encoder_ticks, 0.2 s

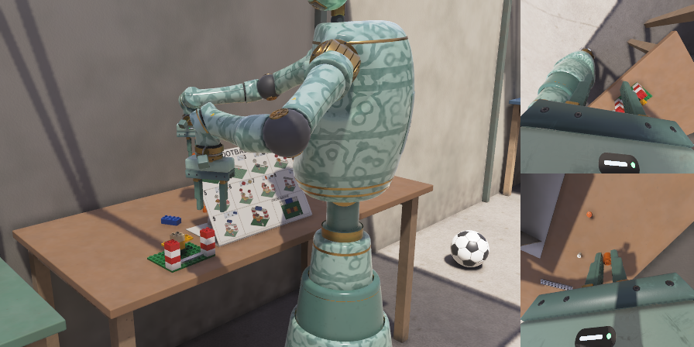R joints 60 37 -59 58 96 -102 -48, 551 -355 202, 0 1 -100, 100 9 0, 14. L joints 35 69 -50 126 101 -108 -15, 327 322 250, 0 1 -100, 98 -17 0, 51. Torso joints 458. Base. Camera 34 1543 692, 13 -95 -28, -99 -14 -1
2735,2466,1374,2708,3136,886,1505,14,2449,2833,1481,3483,3199,819,1878,51,458,0,0,2048

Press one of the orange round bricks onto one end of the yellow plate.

2735,2467,1374,2710,3136,887,1505,8,2449,2833,1481,3484,3200,818,1879,51,458,-5,-2,2129
